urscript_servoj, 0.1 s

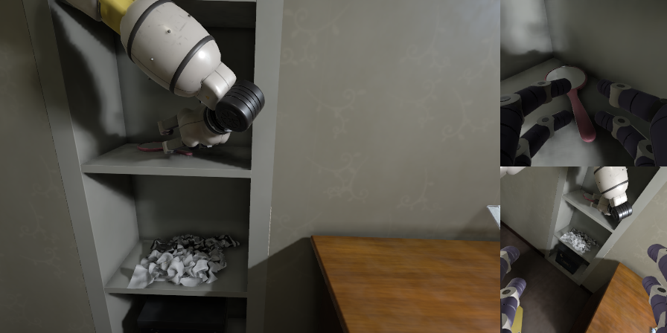R joints 75 24 -29 130 -85 83 -95, 437 25 1227, 10 86 -49, 93 9 35, 202, tips 29 -117 235, 29 116 235, -29 116 235, -29 -116 235. L joints -40 140 16 105 -102 104 52, 586 827 994, -20 90 -38, 98 22 0, 40, tips 29 33 235, 29 -33 234, -29 -32 234, -29 32 234. Torso joints 497. Camera 424 17 1165, 43 85 -31, 89 -45 3
servoj([1.3173, 0.4263, -0.5077, 2.2757, -1.4778, 1.4458, -1.6546]) # right
rq_move(0) # right
set_thumb([0.029, -0.117, 0.235]) # right
set_index([0.029, 0.116, 0.235]) # right
set_middle([-0.029, 0.116, 0.235]) # right
set_ring([-0.029, -0.116, 0.235]) # right
servoj([-0.6922, 2.4365, 0.2821, 1.8364, -1.7888, 1.8224, 0.9084]) # left
rq_move(205) # left
set_thumb([0.029, 0.033, 0.235]) # left
set_index([0.029, -0.033, 0.234]) # left
set_middle([-0.029, -0.032, 0.234]) # left
set_ring([-0.029, 0.032, 0.234]) # left
set_torso([0.497])

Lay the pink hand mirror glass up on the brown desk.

servoj([-0.7015, 2.4335, 0.2844, 1.8369, -1.7922, 1.8204, 0.9159]) # left
rq_move(204) # left
set_thumb([0.029, 0.033, 0.234]) # left
set_middle([-0.029, -0.033, 0.234]) # left
set_ring([-0.029, 0.033, 0.234]) # left
